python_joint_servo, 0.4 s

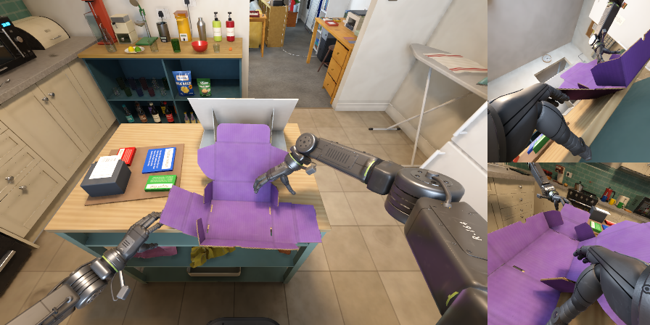R joints 68 30 -88 61 121 -70 -59, 512 -105 928, -37 2 -93, 7 100 -1, 81, tips 13 -27 94, 18 103 95, 3 105 96, -11 104 93, -23 97 79. L joints -33 56 -11 108 18 23 20, 385 264 902, 60 -39 -70, -59 38 -71, 81, tips 13 11 103, 18 -85 105, 3 -90 105, -11 -90 102, -24 -88 86. Torso joints 823. Base. Head 0 47. Camera 133 1 1493, 68 0 -73, 0 -100 0
right.servo_j([1.193, 0.515, -1.541, 1.073, 2.116, -1.220, -1.037])
right.gripper.move(0.081)
right.move_thumb(0.013, -0.027, 0.094)
right.move_index(0.018, 0.103, 0.095)
right.move_middle(0.003, 0.105, 0.096)
right.move_ring(-0.011, 0.104, 0.093)
right.move_little(-0.023, 0.097, 0.079)
left.servo_j([-0.579, 0.970, -0.186, 1.888, 0.322, 0.400, 0.353])
left.gripper.move(0.081)
left.move_thumb(0.013, 0.011, 0.103)
left.move_index(0.018, -0.085, 0.105)
left.move_middle(0.003, -0.090, 0.105)
left.move_ring(-0.011, -0.090, 0.102)
left.move_little(-0.024, -0.088, 0.086)
torso.move(0.823)
base.move(0.000, 0.000, 0.000)
head.move(0.001, 0.819)

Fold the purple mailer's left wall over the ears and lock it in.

right.servo_j([1.100, 0.573, -1.563, 1.201, 2.040, -1.052, -1.058])
right.move_thumb(0.013, -0.018, 0.098)
right.move_index(0.017, 0.097, 0.099)
right.move_middle(0.003, 0.100, 0.099)
right.move_ring(-0.011, 0.103, 0.094)
right.move_little(-0.024, 0.099, 0.076)
left.move_thumb(0.013, 0.010, 0.103)
left.move_index(0.018, -0.089, 0.104)
left.move_middle(0.004, -0.090, 0.105)
